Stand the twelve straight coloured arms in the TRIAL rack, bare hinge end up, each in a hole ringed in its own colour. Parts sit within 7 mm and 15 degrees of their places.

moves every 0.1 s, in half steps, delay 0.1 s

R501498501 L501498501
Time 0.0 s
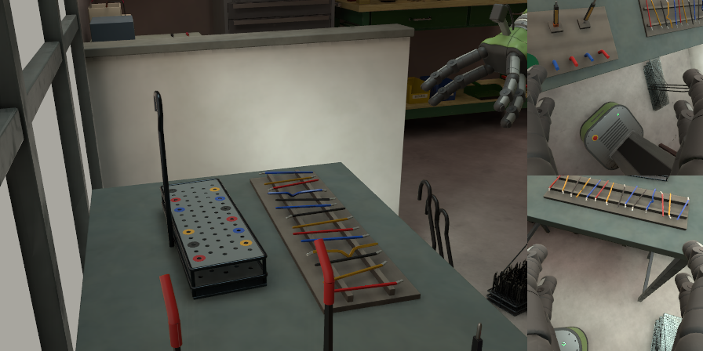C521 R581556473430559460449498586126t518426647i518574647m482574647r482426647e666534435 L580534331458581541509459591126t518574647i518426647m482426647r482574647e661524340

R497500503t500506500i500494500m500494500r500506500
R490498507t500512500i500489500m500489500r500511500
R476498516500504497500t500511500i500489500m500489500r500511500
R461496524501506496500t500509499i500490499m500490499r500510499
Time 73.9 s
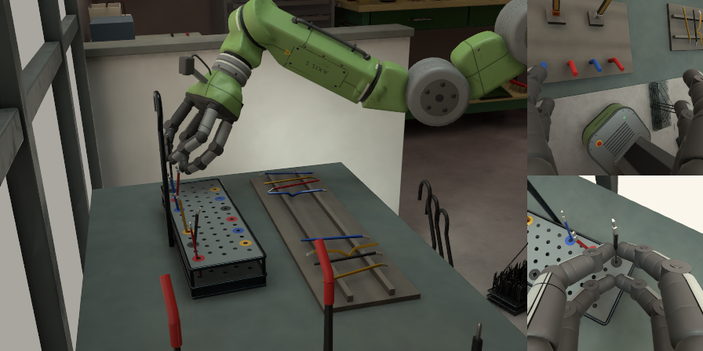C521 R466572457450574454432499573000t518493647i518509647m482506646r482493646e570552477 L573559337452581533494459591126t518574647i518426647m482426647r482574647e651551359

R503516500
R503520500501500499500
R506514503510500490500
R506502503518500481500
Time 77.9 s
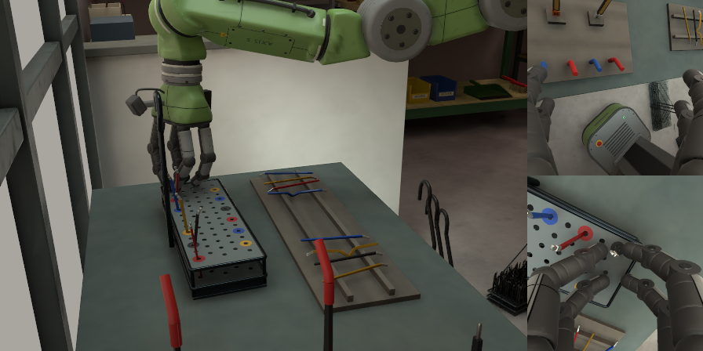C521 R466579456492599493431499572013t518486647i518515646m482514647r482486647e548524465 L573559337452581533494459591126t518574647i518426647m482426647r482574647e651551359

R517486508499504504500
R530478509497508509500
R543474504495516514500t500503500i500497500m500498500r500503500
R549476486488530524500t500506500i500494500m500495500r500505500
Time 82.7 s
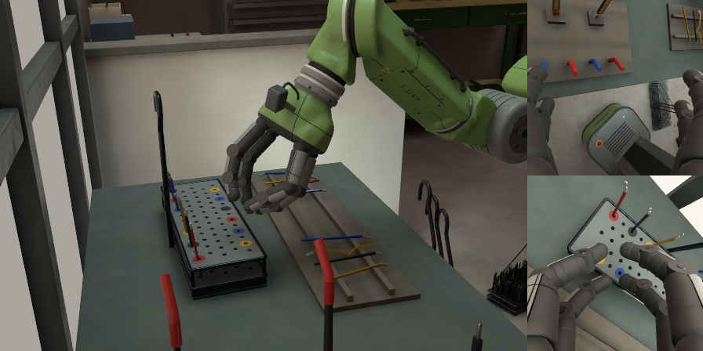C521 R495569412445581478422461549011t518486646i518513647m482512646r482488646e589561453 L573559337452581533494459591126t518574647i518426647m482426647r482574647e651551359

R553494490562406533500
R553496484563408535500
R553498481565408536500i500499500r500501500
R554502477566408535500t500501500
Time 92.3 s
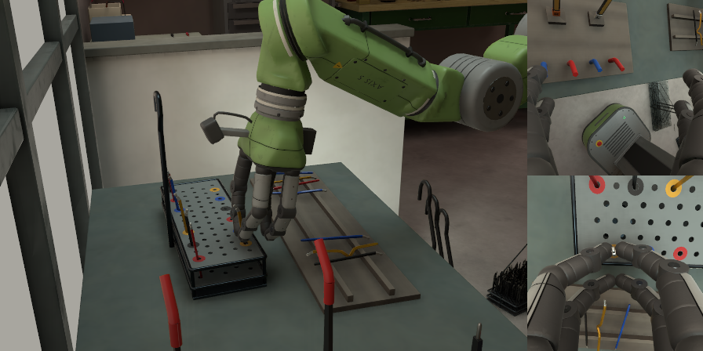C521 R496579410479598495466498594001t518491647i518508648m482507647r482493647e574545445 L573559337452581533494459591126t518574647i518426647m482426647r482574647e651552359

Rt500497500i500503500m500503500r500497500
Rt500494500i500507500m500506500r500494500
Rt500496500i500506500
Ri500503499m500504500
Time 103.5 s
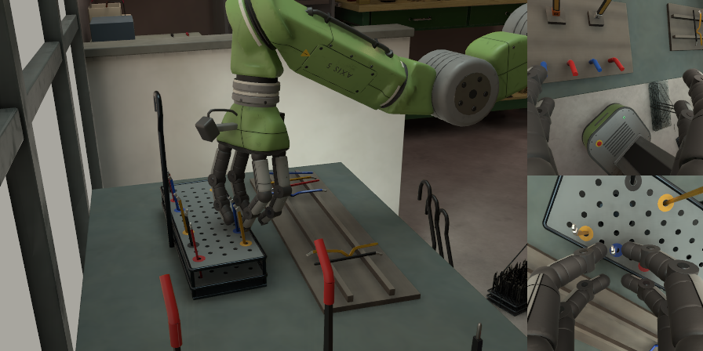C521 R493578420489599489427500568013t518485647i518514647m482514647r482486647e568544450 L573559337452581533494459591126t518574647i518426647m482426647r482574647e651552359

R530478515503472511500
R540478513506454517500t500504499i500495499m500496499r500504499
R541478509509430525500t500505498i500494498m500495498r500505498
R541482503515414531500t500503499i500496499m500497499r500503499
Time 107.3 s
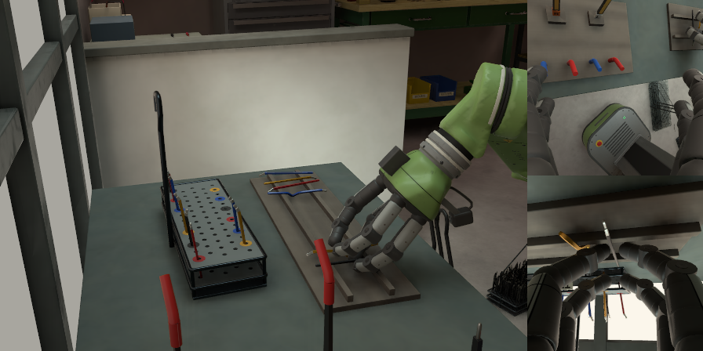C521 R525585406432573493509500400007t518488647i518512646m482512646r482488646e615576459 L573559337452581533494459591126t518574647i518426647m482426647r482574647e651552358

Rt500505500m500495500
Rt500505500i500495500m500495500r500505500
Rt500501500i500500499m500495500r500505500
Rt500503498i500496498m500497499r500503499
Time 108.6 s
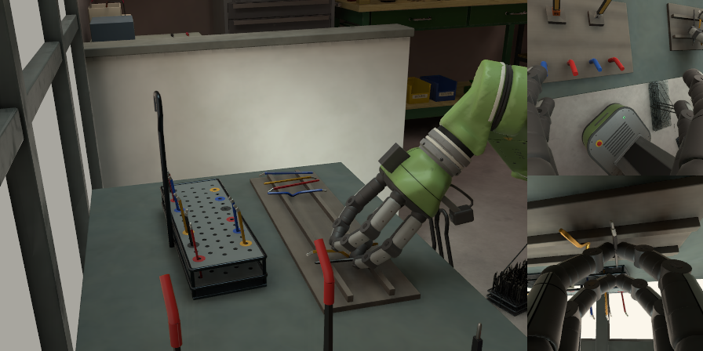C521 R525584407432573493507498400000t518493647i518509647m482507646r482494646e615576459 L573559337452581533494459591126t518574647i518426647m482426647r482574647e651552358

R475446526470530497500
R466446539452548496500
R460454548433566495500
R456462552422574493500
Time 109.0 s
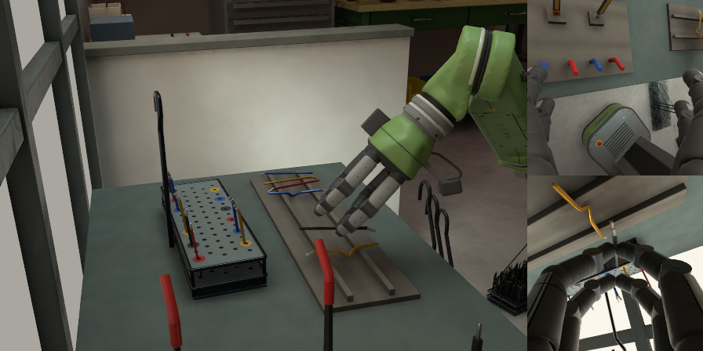C521 R521575411432573492487477404000t518493647i518509647m482507646r482494646e611574457 L573559337452581533494459591126t518574647i518426647m482426647r482574647e651552358

R456468552420576491500
R458474551420576491500
R458478548420576491500
R458484545420576488500
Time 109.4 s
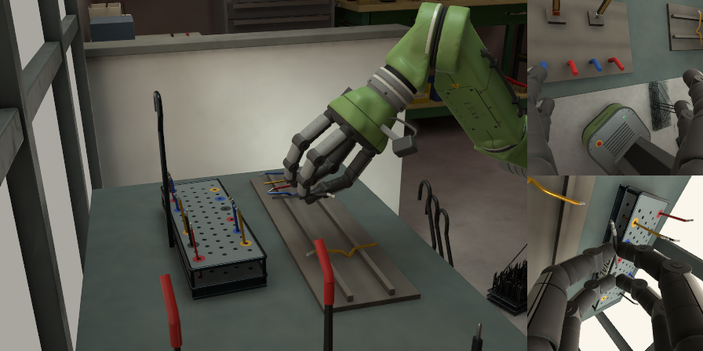C521 R510568422431572488439434457000t518493647i518509647m482507646r482494646e606572458 L573559337452581533494459591126t518574647i518426647m482426647r482574647e651552358

R457484542419576487500
R456488538419576487500
R453490535420574486500
R451492531420574486500
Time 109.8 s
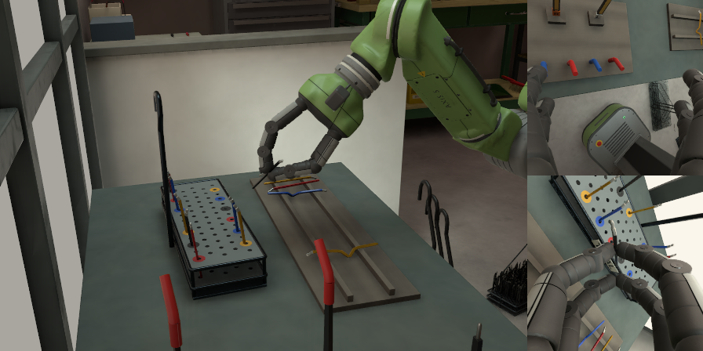C521 R501566431431570484429438533000t518493647i518509647m482507646r482494646e601571460 L573559337452581533494459591126t518574647i518426647m482426647r482574647e651552358

R451492528420574486500e465492508
R451498523425570484500e466492507
R454502517432562485500e469490507
R464506510450546489500e479492505
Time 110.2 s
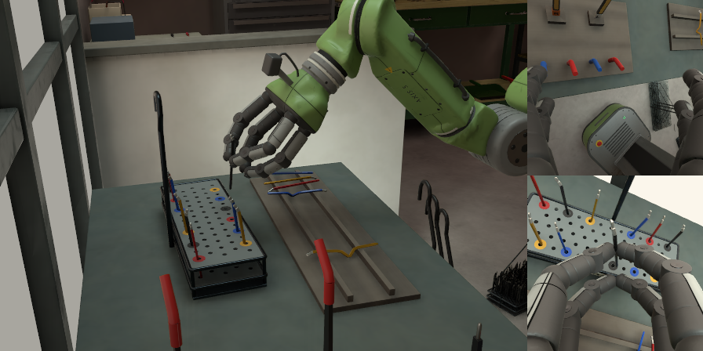C521 R490565436430569481456479587000t518493647i518509647m482507646r482494646e594569462 L573559337452581533494459591126t518574647i518426647m482426647r482574647e650552358

R479508502467528494500e489496503
R493504499486512498500e496500502
R500498500494504500500
hold
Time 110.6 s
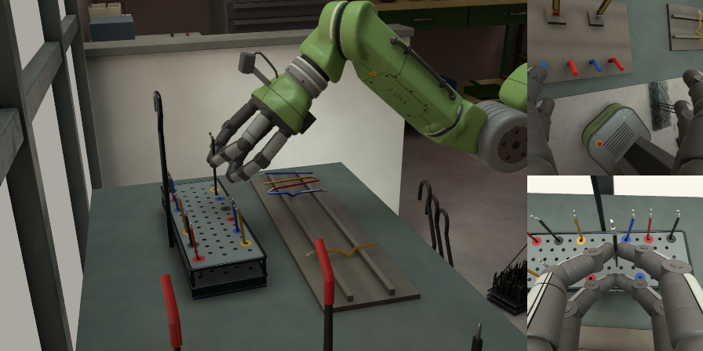C521 R485567436430569479472500596000t518493647i518509647m482507646r482494646e592567462 L573559337452581533494459591126t518574647i518426647m482426647r482574647e650552358

hold
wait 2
R513506501
R520514502499500499500
R520518502
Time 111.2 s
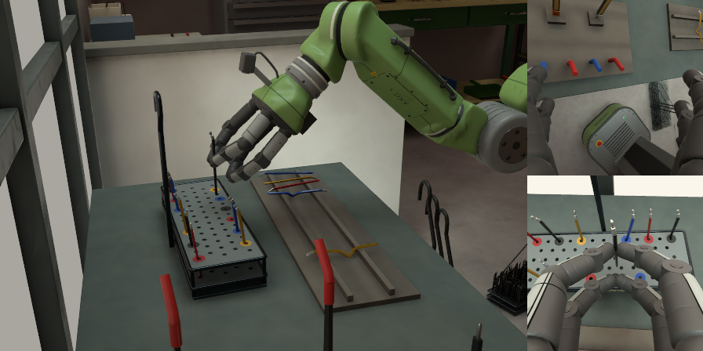C521 R486567436430568479472500596000t518493647i518509647m482507646r482494646e592568463 L573559337452581533494459591126t518574647i518426647m482426647r482574647e650552358

R513520504499500499500
R507518501
R503518500
R501518499
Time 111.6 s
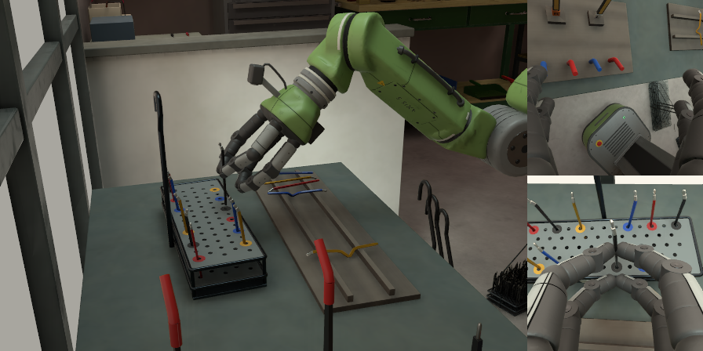C521 R489571437431569479472502596000t518493647i518509647m482507646r482494646e596570463 L573559337452581533494459591126t518574647i518426647m482426647r482574647e650552358

R503522500501500499500
R507518501503500491500
R509510503505500483500
R506500503506500476500
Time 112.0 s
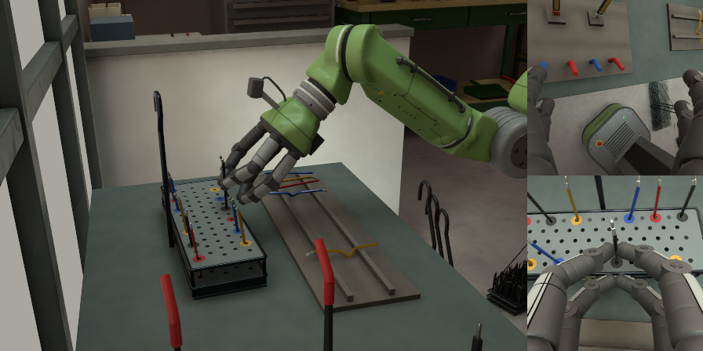C521 R489576437432571479472501596000t518493647i518509647m482507646r482494646e597570464 L573559337452581533494459591126t518574647i518426647m482426647r482574647e650552358

R504496501506500476500
R503496500504500484500
hold
R504498501501500499500
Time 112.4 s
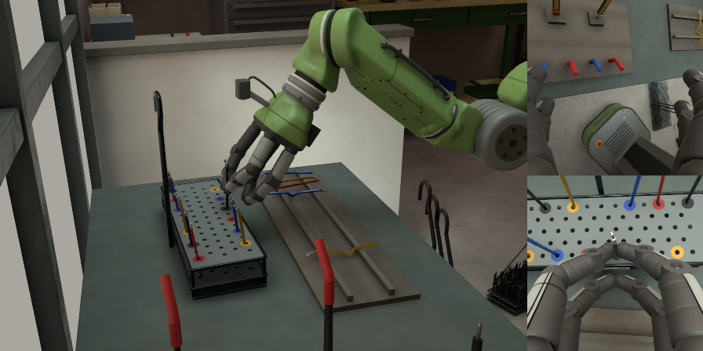C521 R490576437443580482472502596000t518493647i518509647m482507646r482494646e590566462 L573559337452581533494459591126t518574647i518426647m482426647r482574647e650552358

hold
hold
R500498500502500489500
R499496501506500476500
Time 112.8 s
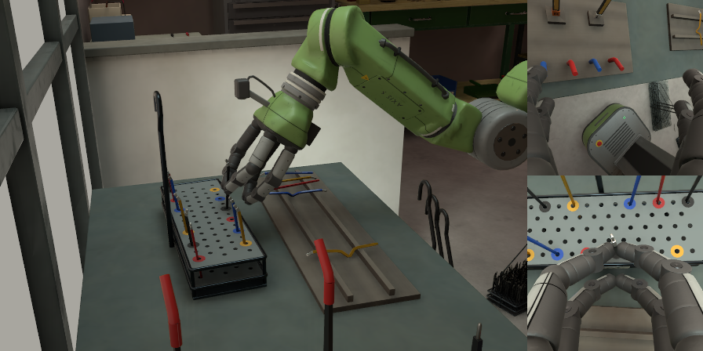C521 R490576437444581483472501596000t518493647i518509647m482507646r482494646e590566462 L573559337452581533494459591126t518574647i518426647m482426647r482574647e650552358

R497496500509500470500
R500502500509500470500
R500504500508500471500
R499504499508500471500
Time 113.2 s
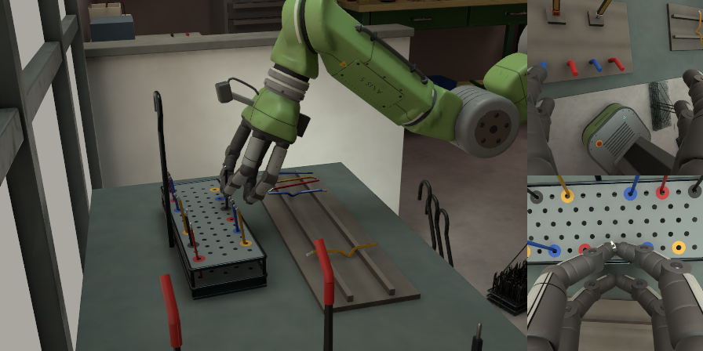C521 R490577437460591487472501596000t518493647i518509647m482507646r482494646e580559460 L573559337452581533494459591126t518574647i518426647m482426647r482574647e650552358

R491502497508500474500
R487500496506500476500t500502499i500495498m500497499r500503499e449460485 Le499496499
R493500496504500484500t500501500i500498500m500499500r500501500
Rt500499500i500501500m500501500r500499500
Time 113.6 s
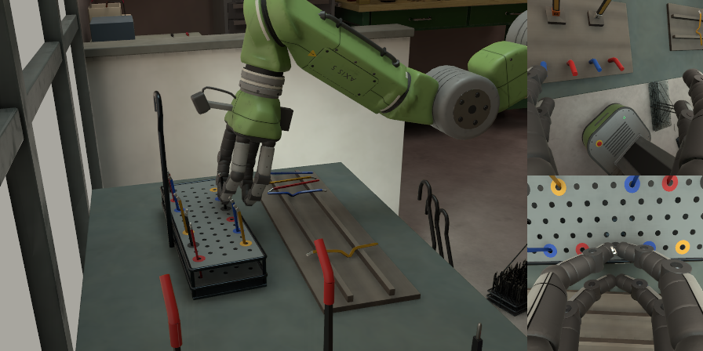C521 R488578437478597492472502596000t518493647i518509647m482507646r482494646e570551457 L573559337452581533494459591126t518574647i518426647m482426647r482574647e650552358

Rt500499500i500502500m500501500r500499500
Rt500498500i500502500m500502500r500498500
Rt500498500i500503500m500503500r500497500
Rt500494500i500505500m500506500r500494500
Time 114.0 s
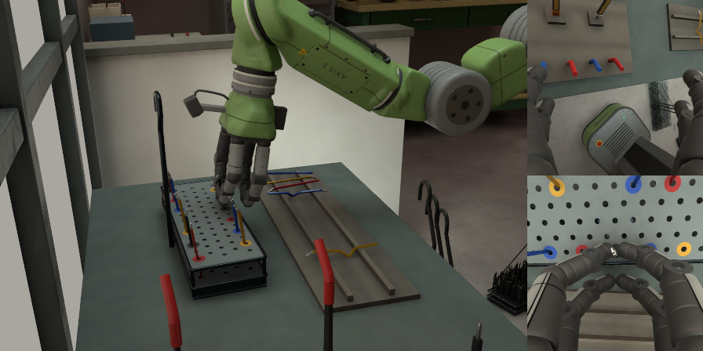C521 R488578437480598493472502596003t518492647i518510647m482508647r482492647e569550457 L573559337452581533494459591126t518574647i518426647m482426647r482574647e651552359

Ri500504500
Rr500496500
Rt500499499i500500499
R506496503
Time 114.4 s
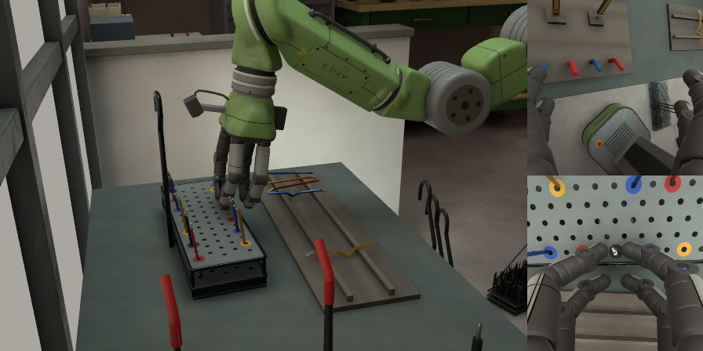C521 R488579436480598493472502596013t518486647i518515647m482514647r482487647e569550457 L573559337452581533494459591126t518574647i518426647m482426647r482574647e651552359

R516488509500502500500
R530478523500502497500
R547470555501504493500e523482525 Le499500499
R556466586501508484500t500502500i500498500m500498500r500502500e532458539 Le499502499
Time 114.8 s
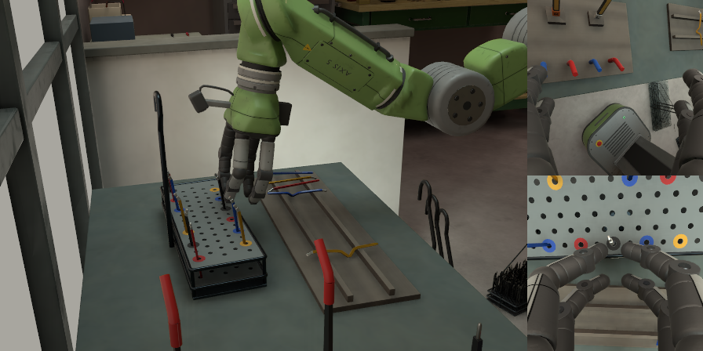C521 R491577439481598493473502596012t518486646i518514646m482514647r482486647e570550458 L573559337452581533494459591126t518574647i518426647m482426647r482574647e651552359

R557470606502516474500t500502499i500496499m500495498r500505498
R552480614502522466500t500501500i500499500m500498500r500502500
R543490617504524460500t500502500i500497499m500496499r500504499
R538502615506524459500
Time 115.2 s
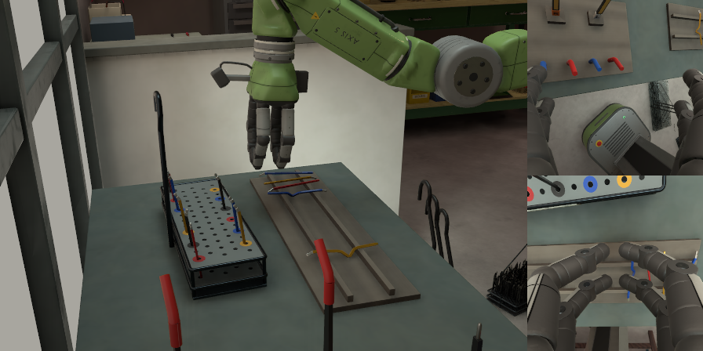C521 R501571458495600495483504598008t518488646i518512646m482511646r482489646e575540466 L573559337452581533494459591126t518574647i518426647m482426647r482574647e650552358

R533518608507522463500t501500500i500499500m500499500r500501500e481406540 Le499500499
R527530597509520467500t500499501i500502501m500502501r500497501
R519534564508514477500i500502501r500497501
R512532531505510486500
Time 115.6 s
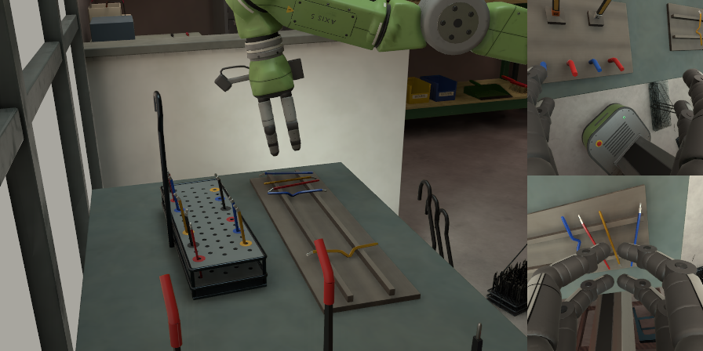C521 R508573478518598497498503600006t519489646i518510646m482509646r482491646e572522475 L573559337452581533494459591126t518574647i518426647m482426647r482574647e650552358

R506518508504504493500
R504506501m500501500
R504498498500500500500
hold
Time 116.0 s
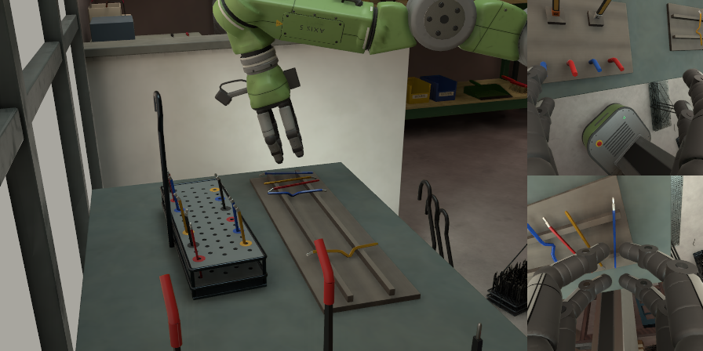C521 R509579485528596499505500600008t518488647i518512646m482511647r482488647e569522476 L573559337452581533494459591126t518574647i518426647m482426647r482574647e650552358

R503498500
R503502500
R501514501
R501528501
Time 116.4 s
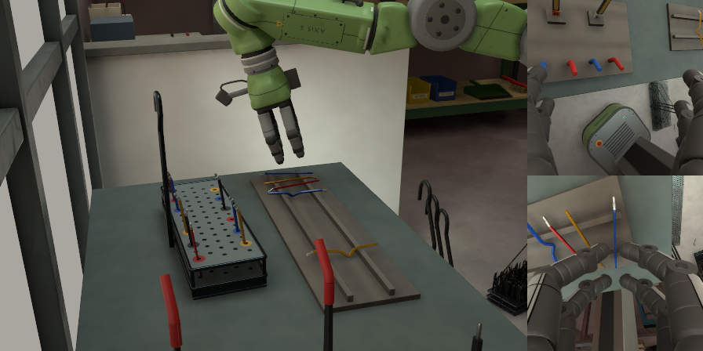C521 R509579484528596498505500600008t518488647i518512646m482512647r482488647e569522476 L573559337452581533494459591126t518574647i518426647m482426647r482574647e650552358

R503530500
R503524500
R503516500
R503510500
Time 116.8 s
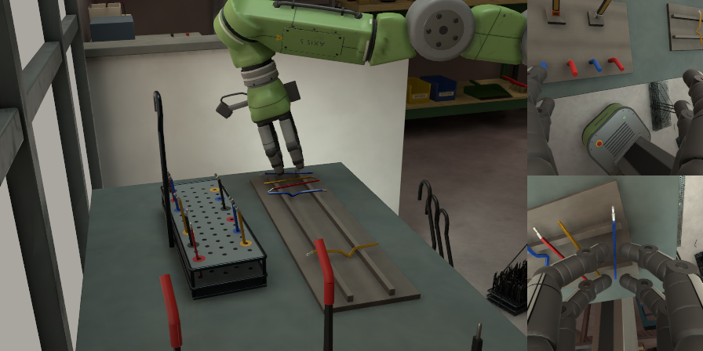C521 R509585485528596499505500600008t518488647i518512646m482512647r482488647e569526477 L573559337452581533494459591126t518574647i518426647m482426647r482574647e650552358

R503506500
R503504500
hold
hold
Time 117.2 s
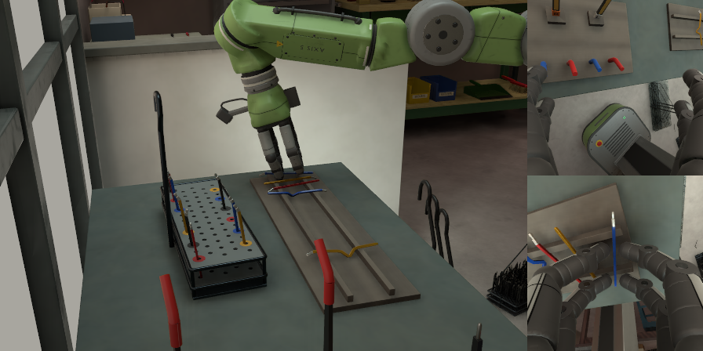C521 R509587485528596499505500600008t518488647i518512646m482512647r482488647e569528477 L573559337452581533494459591126t518574647i518426647m482426647r482574647e650552358

hold
Rt500506499i500496500m500495500r500505500
hold
Rt500506500i500495500m500495500r500505500
Rt500502500i500498500m500495500r500505500
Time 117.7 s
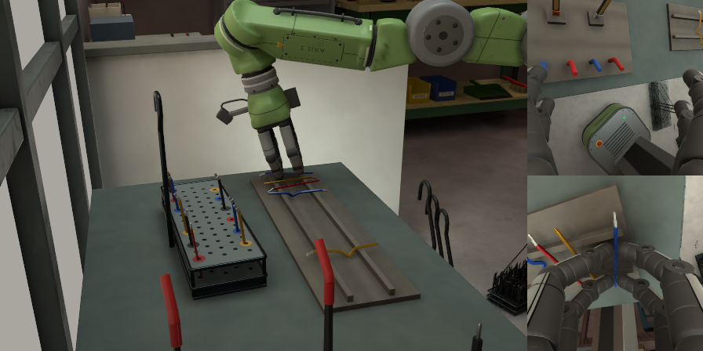C521 R509587485528596499505500600001t518492646i518509647m482508647r482492647e569528477 L573559337452581533494459591126t518574647i518426647m482426647r482574647e650552358

Rt500502499i500496498m500496498r500504498
hold
Rt500504499i500494498m500495498r500505498
Rt500504499
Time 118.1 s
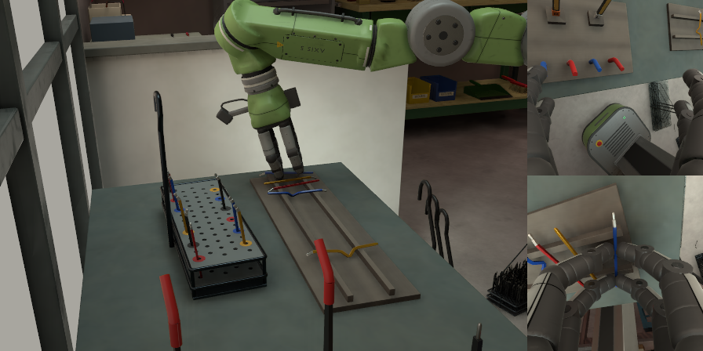C521 R509587485528596499505500600000t518493647i518508646m482507646r482494646e569528477 L573559337452581533494459591126t518574647i518426647m482426647r482574647e650552358

hold
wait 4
R504498498
hold
hold
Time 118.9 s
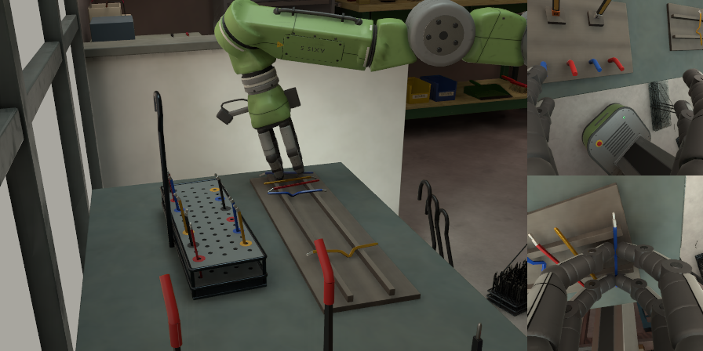C521 R509587484528596499505500600000t518493647i518508647m482506647r482494647e569528476 L573559337452581533494459591126t518574647i518426647m482426647r482574647e650552358

hold
R503488500497498503500
R501476499495498506500
R498460493489494512500
R494448483484490517500
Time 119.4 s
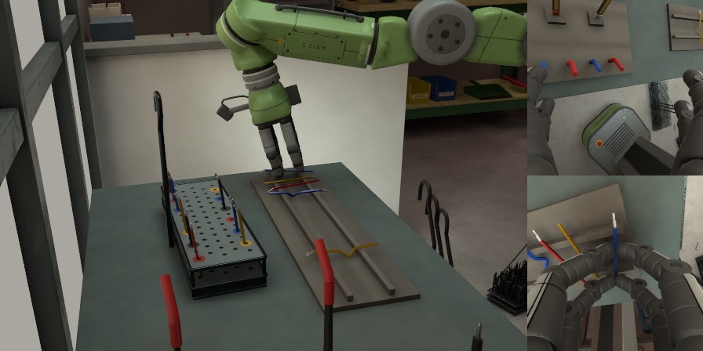C521 R509585484526597497504502600000t518493647i518508647m482506647r482494647e570527477 L573559337452581533494459591126t518574647i518426647m482426647r482574647e650552358

R491446478475484529500
R486454474469480539500
R485462469465476546500
R481466465465476549500
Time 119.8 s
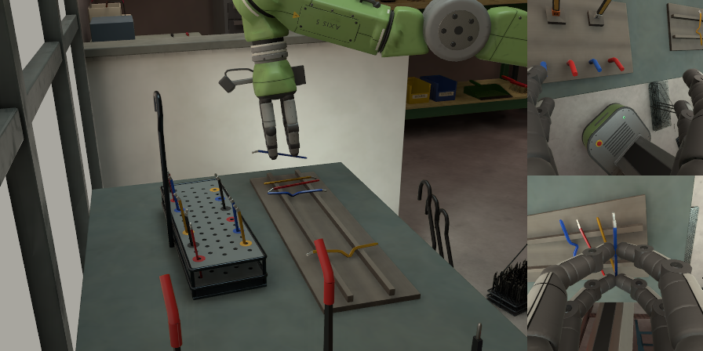C521 R506576480508598483492517598000t518493647i518508647m482506647r482494647e577527478 L573559337452581533494459591126t518574647i518426647m482426647r482574647e650552358

R479472461468476552500
R476478458470478552500
R475482457473480555500
R472482454476480557500
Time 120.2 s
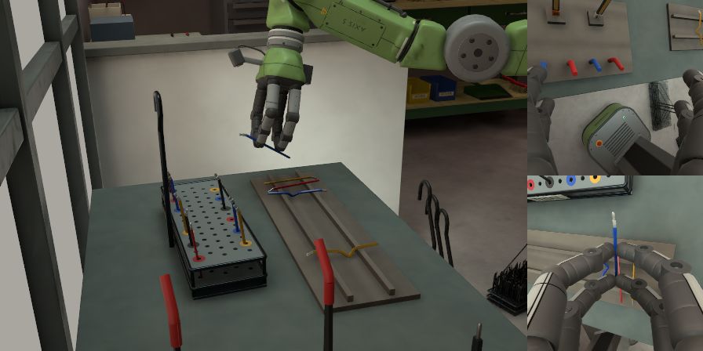C521 R501570471479589460466531589000t518493647i518508647m482506647r482494647e586537479 L573559337452581533494459591126t518574647i518426647m482426647r482574647e650552358

R470486453478482559500
R467488450479484560500
R464494450482488563500
R464498447484490564500
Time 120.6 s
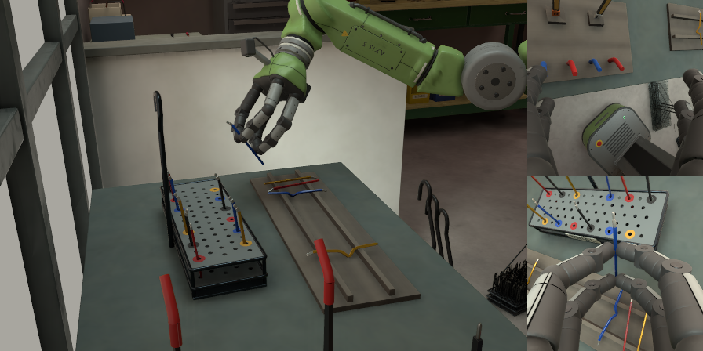C521 R493566461453568443443526578000t518493647i518508647m482506647r482494647e594548478 L573559337452581533494459591126t518574647i518426647m482426647r482574647e650552358

R463504449486492561500
R465508453489496556500
R475512465493498540500
R485514481495500526500
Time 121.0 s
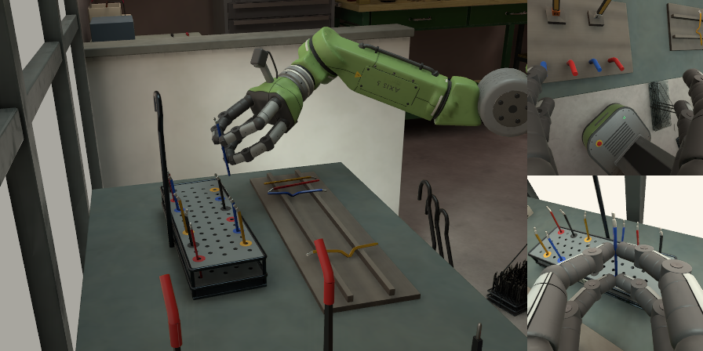C521 R485565450434538435432507573000t518493647i518508647m482506647r482494647e600558475 L573559337452581533494459591126t518574647i518426647m482426647r482574647e650552358

R494506492498500514500
R500502497
R501498499
hold
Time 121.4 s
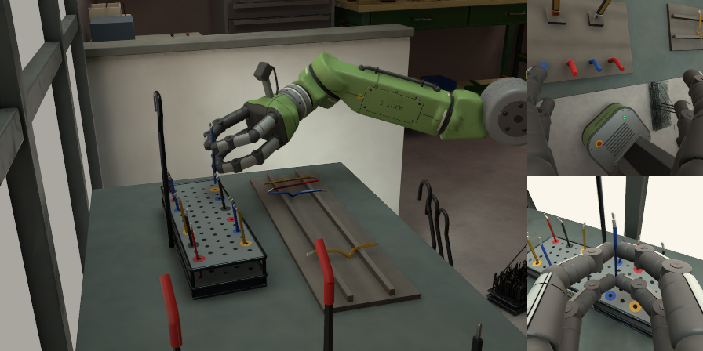C521 R482567448430528434431500573000t518493647i518508647m482506647r482494647e601561474 L573559337452581533494459591126t518574647i518426647m482426647r482574647e650552358

hold
hold
R508506497
R513514493
R513520493
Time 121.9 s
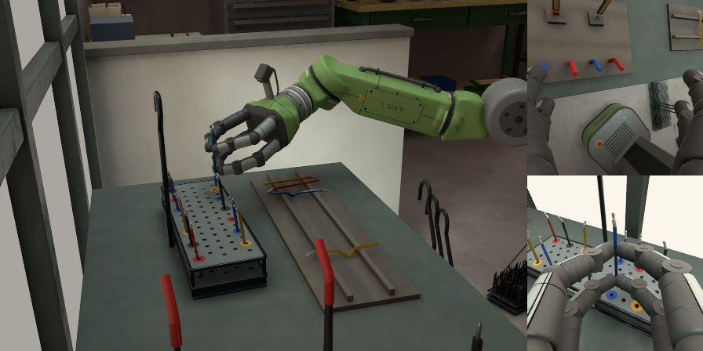C521 R483568447430528434431500573000t518493647i518508647m482506647r482494647e602561474 L573559337452581533494459591126t518574647i518426647m482426647r482574647e650552358

R507518496
R504518498
R503516500
R503520500
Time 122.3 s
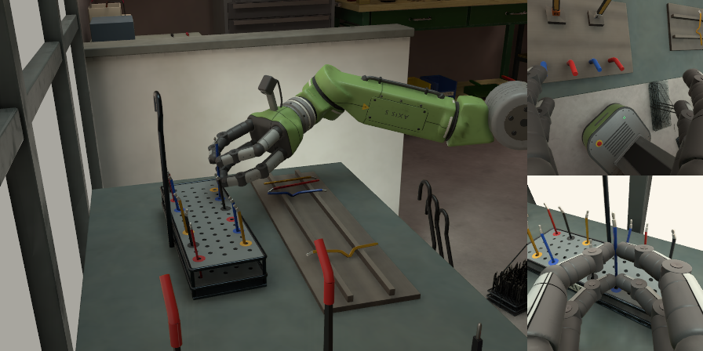C521 R484572446430528434431500573000t518493647i518508647m482506647r482494647e603562474 L573559337452581533494459591126t518574647i518426647m482426647r482574647e650552358

R503520500501500499500
R507514501510500490500
R510504504519500480500
R510496504525500474500
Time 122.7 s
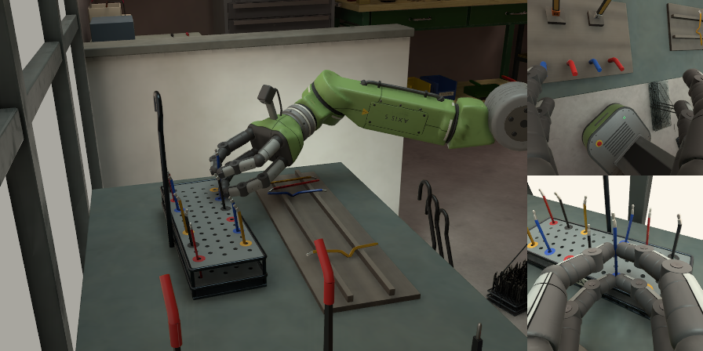C521 R484576447432534435431500573000t518493647i518508647m482506647r482494647e603563474 L573559337452581533494459591126t518574647i518426647m482426647r482574647e650552358

R509494503525500474500
R506496503525500474500
R504494501525500474500
R506496500526500472500
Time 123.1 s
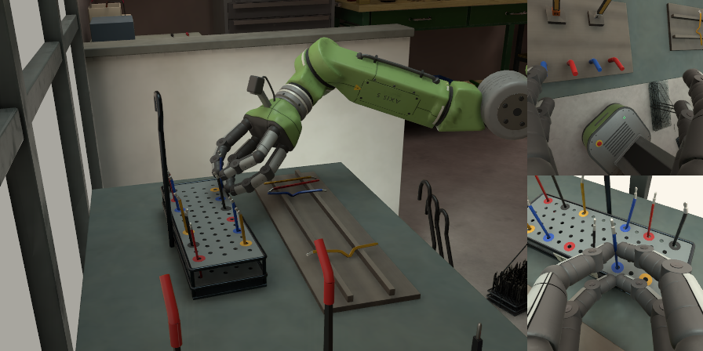C521 R486576447440556443431500573000t518493647i518508647m482507647r482494647e599558473 L573559337452581533494459591126t518574647i518426647m482426647r482574647e650552358

R503492500525500474500
R503490500525500474500
R504488498523500475500
R504490498515500484500
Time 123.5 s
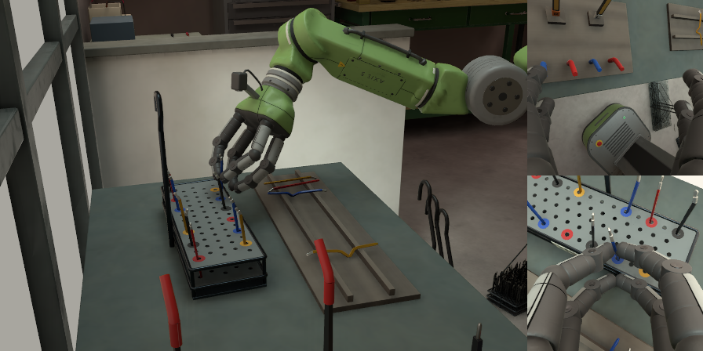C521 R486576448452576455431500573000t518493647i518508647m482507647r482494647e591551472 L573559337452581533494459591126t518574647i518426647m482426647r482574647e650552358

hold
hold
hold
R501500501510500490500
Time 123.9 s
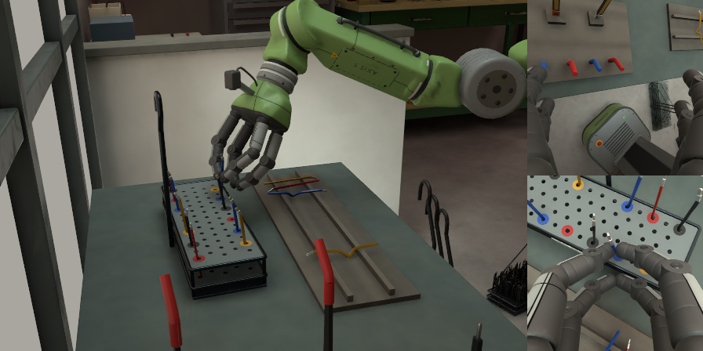C521 R487576448456580459431500573000t518493647i518508647m482507647r482494647e588548471 L573559337452581533494459591126t518574647i518426647m482426647r482574647e650552358

R501504501518500481500
R500506500522500477500
R500506497521500478500
R496504493521500478500
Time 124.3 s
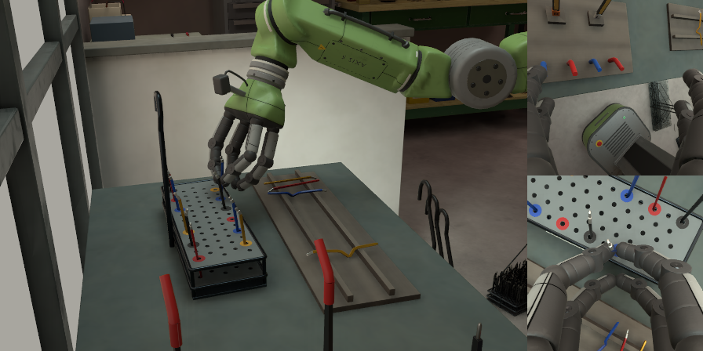C521 R486577448465587467431500573000t518493647i518508647m482507647r482494647e583543469 L573559337452581533494459591126t518574647i518426647m482426647r482574647e650552358

R493506490519500480500i500497499m500496498r500503498
R494504492512500487500t500501500i500499500m500499500r500501500
R500504497505502494500t500499500i500501500m500501500r500499500
Rt500498500i500501500m500502500r500499500e496506499
